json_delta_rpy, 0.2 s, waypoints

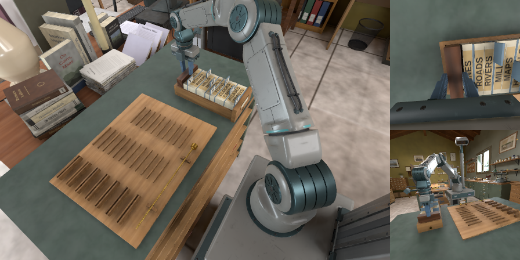R 587 -369 102, -4 -1 -100, -100 4 3, 30. Base. Camera 156 260 697, 32 -50 -81, -86 -52 -2

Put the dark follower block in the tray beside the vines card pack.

{"arm": {"position": {"x": 2.6, "y": -0.6, "z": -9.2}, "rotation": {"roll": 0.5, "pitch": 2.5, "yaw": 0.0}, "grip": 0.00}}
